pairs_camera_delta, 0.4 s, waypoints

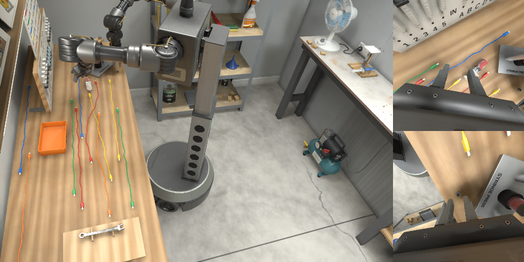R -506 -421 1882, -12 67 73, -99 0 -17, 24. L -659 -297 1649, -51 40 76, 46 -61 64, 43. Base. Camera 2050, 12 -68 -73

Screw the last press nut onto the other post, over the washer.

R: position x=-4 y=+29 z=+31 | L: position x=+0 y=+0 z=+0 | base forward=+0 left=+0 turn_left=+0.0
